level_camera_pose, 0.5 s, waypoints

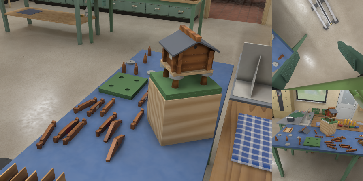R -241 374 1827, 0 100 0, -74 0 68, 104. Base. Camera 676, 1 49 87, 100 -2 0
R440593707500600500426500568104 B500500500

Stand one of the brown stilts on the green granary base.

B595533327
